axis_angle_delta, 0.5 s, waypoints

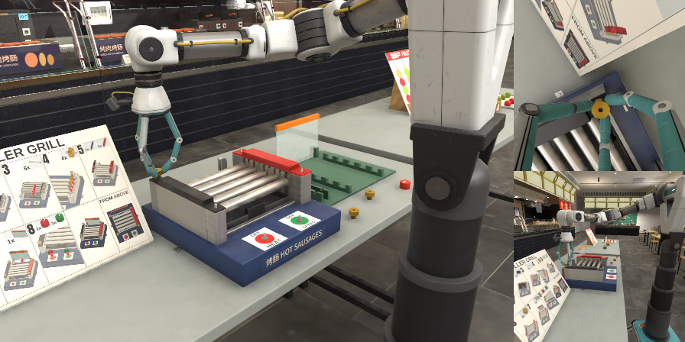R 651 1 937, 0 1 -100, 41 -91 -1, 21, tips 0 -16 198, 20 4 199, -6 13 198. Base. Camera -140 641 1326, 57 -73 -37, -80 -61 -2

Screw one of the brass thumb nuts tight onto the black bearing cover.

position: 0.1 0.1 0.2; rotation: 0.09 0.40 -0.91 0.2; gripper: 2.9; thumb: 0.0 -0.5 0.0; index: 0.3 0.2 0.0; middle: -0.4 0.1 0.0
base: 0.0 0.0 0.0
